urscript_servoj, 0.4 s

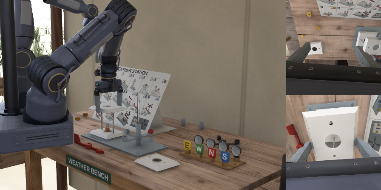R joints -14 54 30 103 -53 55 -27, 383 44 133, 0 0 -100, 97 26 0, 107. L joints -14 8 -19 101 -19 71 13, 400 300 319, 0 0 -100, 20 -98 0, 110. Torso joints 576. Base. Camera -310 -1598 533, 45 87 -19, 89 -46 0
servoj([-0.2505, 0.9474, 0.5291, 1.7978, -0.9172, 0.9603, -0.4783]) # right
rq_move(8) # right
servoj([-0.2403, 0.1320, -0.3253, 1.7697, -0.3271, 1.2315, 0.2307]) # left
rq_move(0) # left
set_torso([0.576])
set_base([0.000, 0.000, 0.0000])

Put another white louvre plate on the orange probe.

servoj([-0.2578, 1.0048, 0.4814, 1.8035, -0.9676, 0.8963, -0.4467]) # right
rq_move(31) # right
set_base([0.000, 0.000, -0.0003])
